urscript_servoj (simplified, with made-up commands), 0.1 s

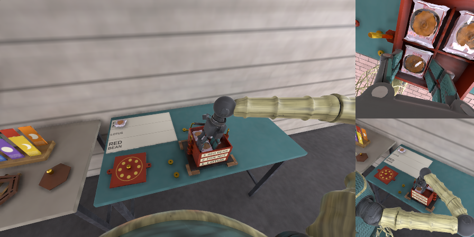R joints 111 67 65 134 97 71 -119, 527 -234 145, -1 18 -98, 5 -98 -18, 66. Torso joints 618. Base. Head -10 41. Camera 133 -16 694, 74 -13 -66, -17 -98 0
servoj([1.9347, 1.1659, 1.1271, 2.3319, 1.6877, 1.2395, -2.0851])
rq_move(105)
set_torso([0.618])
set_base([0.000, 0.000, 0.0000])
set_head([-0.1738, 0.7217])

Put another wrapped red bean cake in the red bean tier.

servoj([1.9247, 1.2074, 1.1412, 2.3259, 1.7409, 1.1774, -2.1454])
set_base([0.000, 0.000, 0.0003])
set_head([-0.1714, 0.7216])
